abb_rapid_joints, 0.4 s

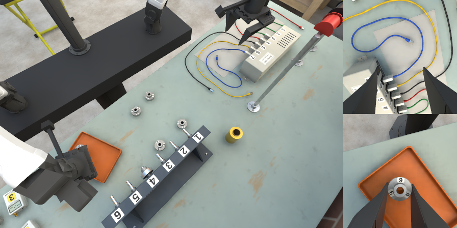R joints 11 38 92 69 82 25, 338 -202 41, -35 8 -94, 25 97 -1, 37. L joints -33 19 89 71 91 49, 353 459 144, 0 3 -100, -99 13 1, 75. Camera 635 -35 638, -33 23 -92, 61 79 -2
T_ROB_R: MoveAbsJ [11.2,38.2,92.2,68.7,81.8,24.6], vmax, fine, tool0;
T_ROB_R: g_MoveTo 37.0;
T_ROB_L: MoveAbsJ [-33.5,19.2,89.1,71.1,91.4,49.0], vmax, fine, tool0;
T_ROB_L: g_MoveTo 75.0;

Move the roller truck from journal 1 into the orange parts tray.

T_ROB_R: MoveAbsJ [11.0,40.6,92.8,66.4,81.4,24.1], vmax, fine, tool0;
T_ROB_R: g_MoveTo 27.0;
